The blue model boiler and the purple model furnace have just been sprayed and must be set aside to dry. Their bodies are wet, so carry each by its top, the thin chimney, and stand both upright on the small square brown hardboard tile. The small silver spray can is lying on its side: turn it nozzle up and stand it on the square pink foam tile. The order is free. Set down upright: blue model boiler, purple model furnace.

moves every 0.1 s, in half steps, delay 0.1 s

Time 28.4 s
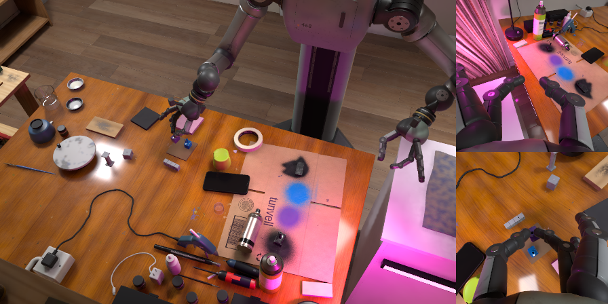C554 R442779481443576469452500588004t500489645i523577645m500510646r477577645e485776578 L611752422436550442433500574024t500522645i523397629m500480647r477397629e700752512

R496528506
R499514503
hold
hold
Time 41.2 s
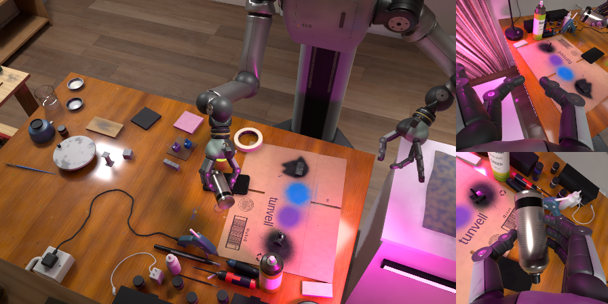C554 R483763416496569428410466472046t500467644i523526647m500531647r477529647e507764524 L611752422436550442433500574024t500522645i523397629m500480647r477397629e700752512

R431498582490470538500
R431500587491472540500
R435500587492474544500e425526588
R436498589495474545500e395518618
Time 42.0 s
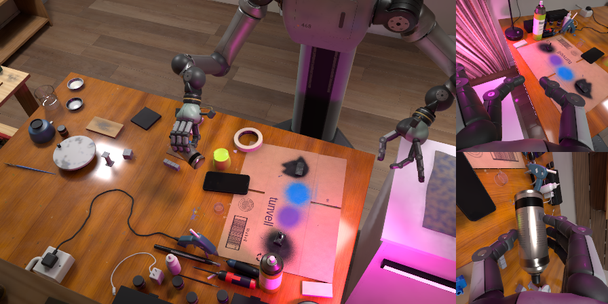C554 R456764453486556418466420451046t500467644i523526647m500531647r477529647e480772564 L611752423436550442433500574024t500522645i523397629m500480647r477397629e700752512

R461498599502472555500
R467498596505470556500
R471498596506470559500
R476498598508468563500
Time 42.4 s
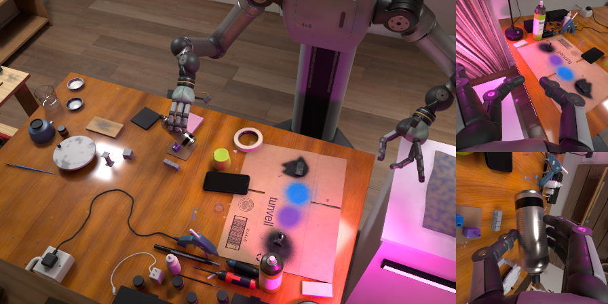C554 R447764474482552416513417446046t500467644i523526647m500531647r477529647e477770589 L611752422436550442433500574024t500522645i523397629m500480647r477397629e700752512

R485498594509468560500e528492589
R492498588512466561500e531490578
R498502583514464560500
R505504580515464559500
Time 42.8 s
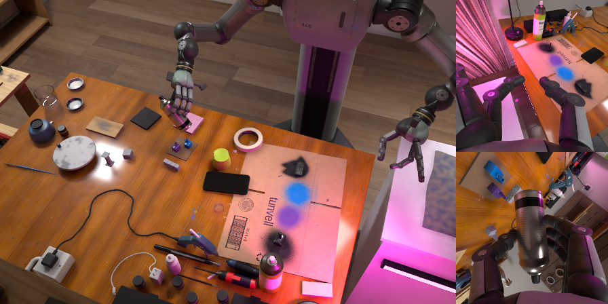C554 R445764497481549415566443452046t500467644i523526647m500531647r477529647e484767614 L611752422436550442433500574024t500522645i523397629m500480647r477397629e700752512

R512508574516464557500
R518514569515464555500
R519526562516466552500
R518536551516468546500
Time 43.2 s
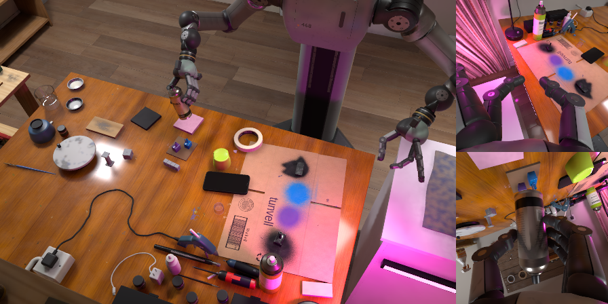C554 R447767510482551416591476466046t500467644i523526647m500531647r477529647e491765625 L611752423436550442433500574024t500522645i523397629m500480647r477397629e700752512

R516544537511476532500
R510546524507486519500
R506536513504492509500
R502520504
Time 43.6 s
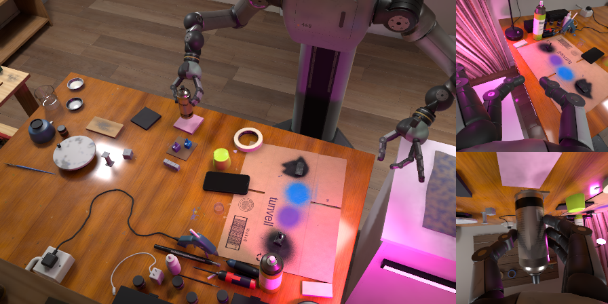C554 R450776517484554417598499480046t500467644i523526647m500531647r477529647e501764631 L611752422436550442433500574024t500522645i523397629m500480647r477397629e700752512

R501508502
R501502502
hold
hold
R501504502
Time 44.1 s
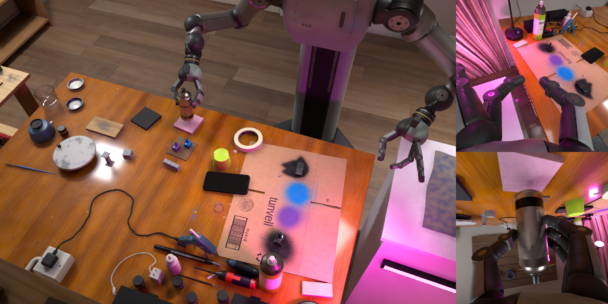C554 R450778517484554418598499481046t500467644i523526647m500531647r477529647e503765631 L611752422436550442433500574024t500522645i523397629m500480647r477397629e700752512

R498510501
R498520501
R498526501
R498526501
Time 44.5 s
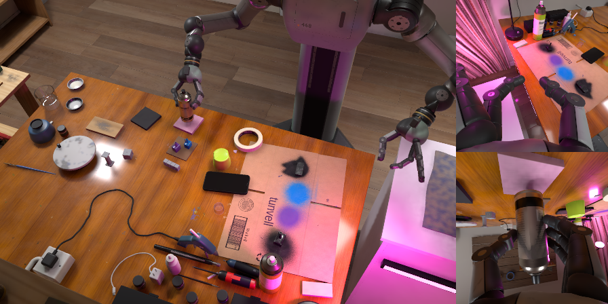C554 R450781517484555418598499481046t500467644i523526647m500531647r477529647e504766630 L611752422436550442433500574024t500522645i523397629m500480647r477397629e700752512

R498520501e515512490
R500514500
R501508502
R501502502
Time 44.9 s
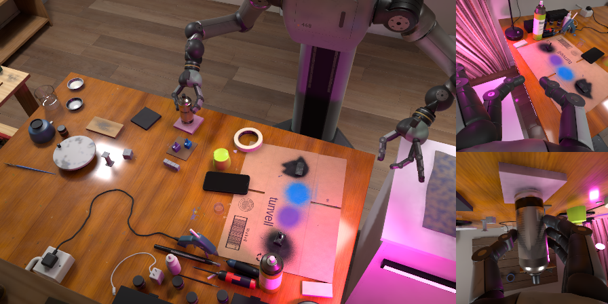C554 R450786517484554417598499481046t500467644i523526647m500531647r477529647e507768629 L611752422436550442433500574024t500522645i523397629m500480647r477397629e700752512

hold
hold
Rt500512498i500494499m500493499r500493499
Rt500501500i500499500m500499500r500499500
R499500503t500499500i500501500m500501500r500501500
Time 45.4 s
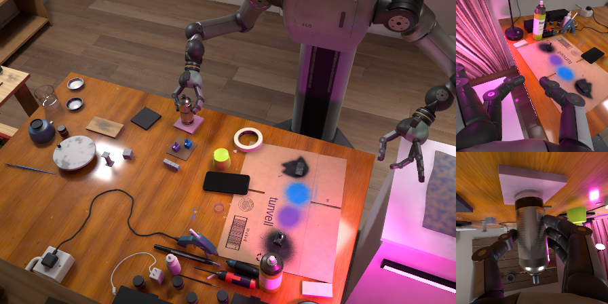C554 R450786517484554418598499481047t500467645i523527647m500531647r477530647e507768629 L611752422436550442433500574024t500522645i523397629m500480647r477397629e700752512

hold
Rt500500499i500501500m500501500r500501500
Rt500500499i500501500m500501500r500501500
Rt500496500i500505500m500505500r500505500
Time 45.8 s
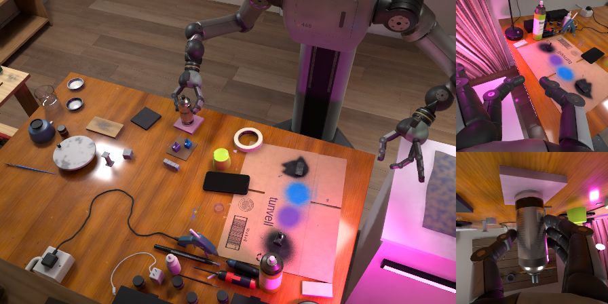C554 R450786517484554418598499481050t500465645i523528647m500533647r477531647e507768629 L611752422436550442433500574024t500522645i523397629m500480647r477397629e700752512

Rt500491500i500514500m500508500r500509500
Rt500488501i500515500m500511500r500512500
Rt500492501i500511500m500508500r500509500
Rt500496500
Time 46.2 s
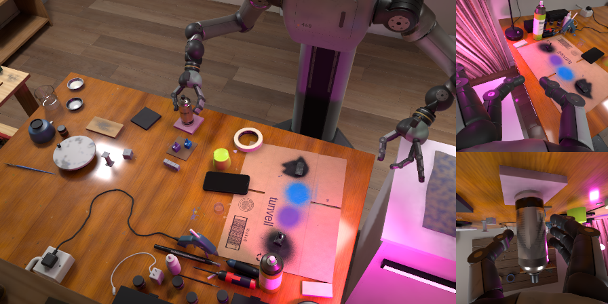C554 R450786517484554418598499481069t500456645i523542647m500542647r477541647e507768629 L611752422436550442433500574024t500522645i523397629m500480647r477397629e700752512

hold
R502496504t500497500i500503500m500503500r500503500
R502492508t500494500i500507500m500506500r500507500
R504484518504500500500t500491500i500510500m500509500r500510500
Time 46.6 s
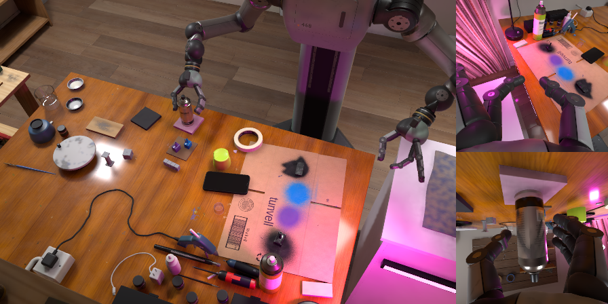C554 R450786517484554418598499481073t500454645i523544647m500544647r477544647e508768629 L611752422436550442433500574024t500522645i523397629m500480647r477397629e700752512

R506474530506500499500t500492500m500508500
R508464545508500498500
R511456555510500497500
R513448558512500497500
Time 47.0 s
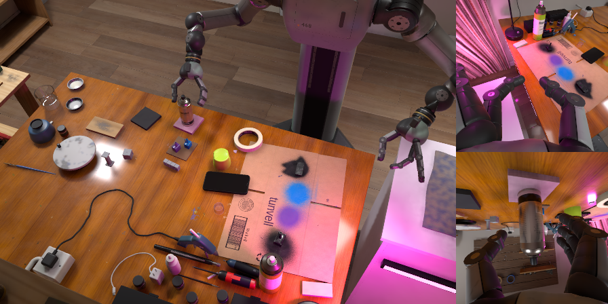C554 R451780525485559421598499480089t500446645i523553647m500553647r477553647e506764634 L611752422436550442433500574024t500522645i523397629m500480647r477397629e700752512

R513448558512500497500e476432556
R511452555511500499500e480424559
R509460547509498500500e489442541
R506468535506498499500
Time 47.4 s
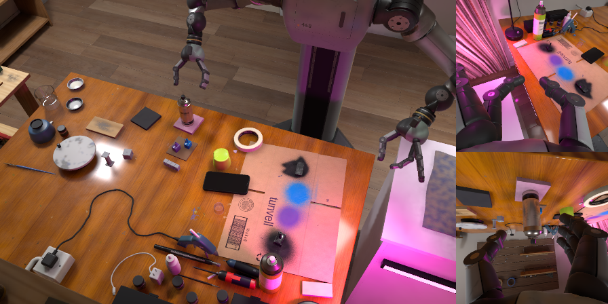C554 R454770537485566426598500480090t500445645i523553647m500553647r477553647e502750645 L611752423436550442433500574024t500522645i523397629m500480647r477397629e700752512

R504480522504500498500
R503490510
R500496504502500499500
R499500503
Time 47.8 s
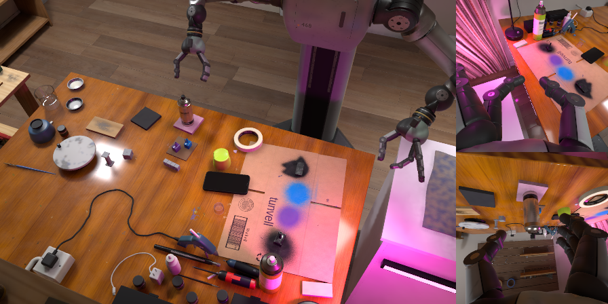C554 R454766541486568428598499480090t500445645i523553647m500553647r477553647e501745649 L611752423436550442433500574024t500522645i523397629m500480647r477397629e700752512

hold
hold
hold
hold
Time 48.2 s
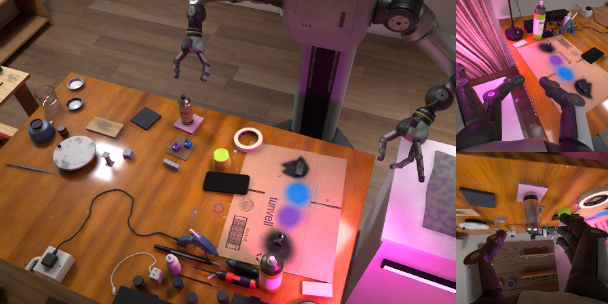C554 R454766541486568428598499480090t500445645i523553647m500553647r477553647e501745649 L611752423436550442433500574024t500522645i523397629m500480647r477397629e700752512

hold
R500500500
hold
hold
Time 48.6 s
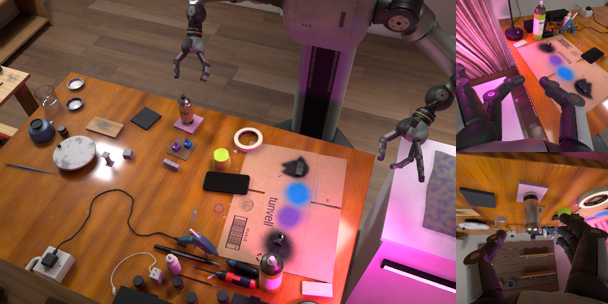C554 R454766541486568428598499480090t500445645i523553647m500553647r477553647e501745649 L611752423436550442433500574024t500522645i523397629m500480647r477397629e700752512

hold
hold
hold
hold
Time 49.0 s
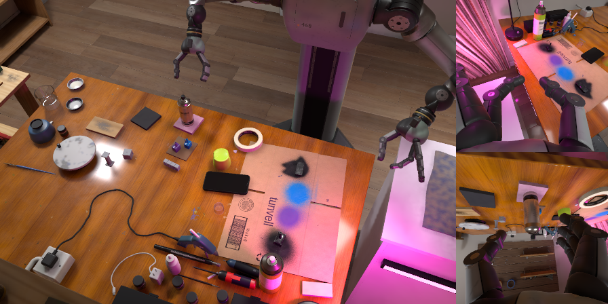C554 R454766541486568428598499480090t500445645i523553647m500553647r477553647e501745649 L611752423436550442433500574024t500522645i523397629m500480647r477397629e700752512

done
